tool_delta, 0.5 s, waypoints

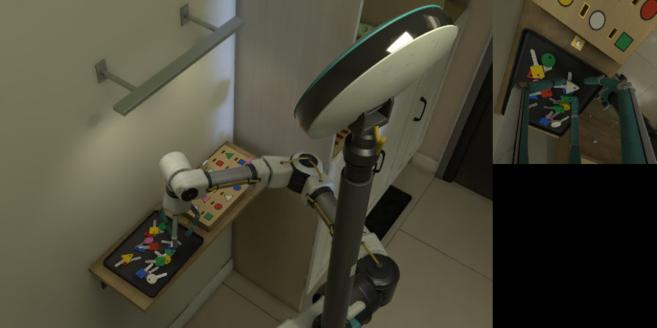R -164 1476 1026, -3 100 -6, 83 -1 -56, 44, tips 0 -28 200, 25 14 199, -25 14 199. Base. Camera 1514, 2 74 67, 100 -3 0

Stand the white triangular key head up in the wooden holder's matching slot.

R502500518500500500499t500501500i499500500m501500500 B500500500
